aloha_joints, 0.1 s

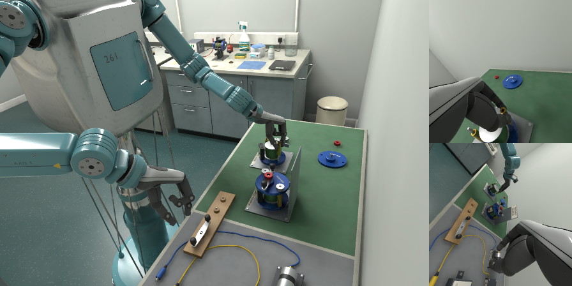R joints 33 64 -50 104 73 -40 -43, 459 -303 210, 31 -14 -94, 42 91 0, 12, tips 15 28 124, 15 65 126, 7 44 74. L joints 29 15 -43 73 -13 -70 104, 550 199 96, 29 -17 -94, -58 -82 -3, 3, tips 16 -32 124, 16 -54 125, 6 -45 63. Torso joints 492. Base. Camera 749 -643 656, -41 74 -53, 90 43 -9
[0.503, 0.254, -0.748, 1.271, -0.220, -1.224, 1.818, 0.03, 0.016, -0.032, 0.124, 0.016, -0.054, 0.125, 0.006, -0.045, 0.063, 0.583, 1.123, -0.880, 1.812, 1.270, -0.698, -0.747, 0.12, 0.015, 0.028, 0.124, 0.015, 0.065, 0.126, 0.007, 0.044, 0.074, 0.492, 0.000, 0.000, 0.000]

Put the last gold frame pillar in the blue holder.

[0.502, 0.249, -0.750, 1.251, -0.226, -1.207, 1.826, 0.00, 0.017, -0.043, 0.121, 0.018, -0.043, 0.120, 0.006, -0.045, 0.063, 0.583, 1.123, -0.880, 1.812, 1.270, -0.698, -0.747, 0.12, 0.015, 0.028, 0.124, 0.015, 0.065, 0.126, 0.007, 0.043, 0.073, 0.492, 0.000, 0.000, 0.000]
